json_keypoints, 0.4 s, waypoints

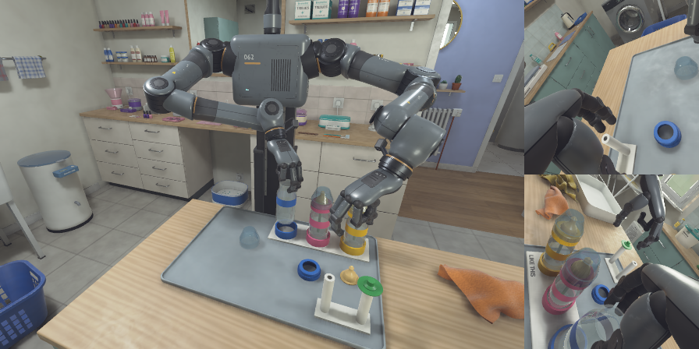R 404 122 196, -1 0 -100, 81 58 -1, 44, tips 17 14 123, 26 74 125, 6 75 124, -14 42 56. L 580 291 206, -1 0 -100, -51 86 1, 70, tips 17 -3 124, 28 -90 124, 6 -90 125, -13 -40 67. Camera 1074 184 550, -88 -19 -44, -21 98 0
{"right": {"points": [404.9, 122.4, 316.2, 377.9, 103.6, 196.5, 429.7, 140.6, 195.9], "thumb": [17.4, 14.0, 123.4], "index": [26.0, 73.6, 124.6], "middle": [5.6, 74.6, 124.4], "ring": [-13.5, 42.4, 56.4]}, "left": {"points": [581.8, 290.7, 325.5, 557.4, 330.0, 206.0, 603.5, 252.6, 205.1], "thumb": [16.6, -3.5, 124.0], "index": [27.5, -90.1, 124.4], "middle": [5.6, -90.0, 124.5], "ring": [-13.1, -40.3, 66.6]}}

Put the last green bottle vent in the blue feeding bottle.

{"right": {"points": [405.1, 122.8, 315.4, 384.0, 108.7, 195.6, 424.0, 136.8, 195.2], "thumb": [17.9, 22.0, 122.9], "index": [26.0, 69.0, 124.0], "middle": [5.6, 71.4, 123.5], "ring": [-13.3, 42.1, 57.1]}, "left": {"points": [676.3, 327.5, 298.4, 649.7, 365.3, 178.9, 701.5, 291.8, 177.9], "thumb": [16.6, -3.3, 124.0], "index": [27.1, -90.6, 125.2], "middle": [5.6, -90.2, 124.3], "ring": [-13.3, -40.2, 66.0]}}
